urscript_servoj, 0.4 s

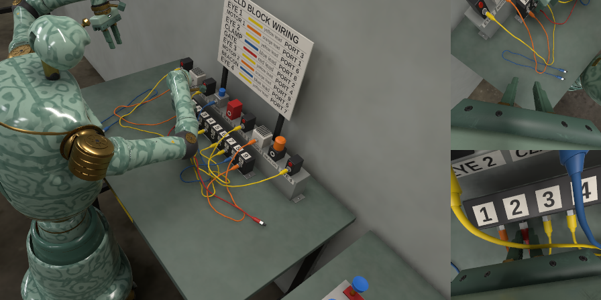R joints 77 5 -70 78 92 -119 104, 556 11 895, 22 0 -98, 0 -100 0, 13. L joints 112 77 -74 118 150 -115 21, 411 312 1116, 16 -30 -94, -89 -45 -1, 32. Torso joints 285. Base. Camera -129 -950 1937, 49 50 -71, 79 -60 12
servoj([1.3436, 0.0819, -1.2210, 1.3560, 1.6076, -2.0697, 1.8208]) # right
rq_move(225) # right
servoj([1.9465, 1.3464, -1.2905, 2.0673, 2.6203, -1.9990, 0.3690]) # left
rq_move(182) # left
set_torso([0.285])
set_base([0.000, 0.000, 0.0000])

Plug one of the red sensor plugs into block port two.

servoj([1.3474, 0.0665, -1.2123, 1.3065, 1.5809, -2.0466, 1.7779]) # right
rq_move(255) # right
servoj([1.9440, 1.3431, -1.2917, 2.0614, 2.6179, -1.9981, 0.3654]) # left
set_base([0.000, 0.000, -0.0006])
